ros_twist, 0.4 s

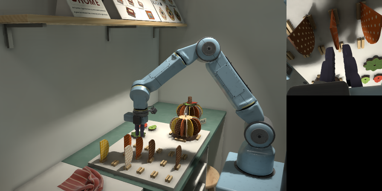R 527 183 131, 0 -1 -100, 100 0 0, 13. Base. Camera 47 1084 581, 45 -86 -26, -89 -46 0

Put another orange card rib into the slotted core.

twist: {linear: {x: 0.007, y: -0.001, z: -0.055}, angular: {x: 0.02, y: -0.01, z: 0.00}}
gripper: {position: 0.000}
cmd_vel: {linear: {x: 0.000, y: 0.000}, angular: {z: 0.000}}
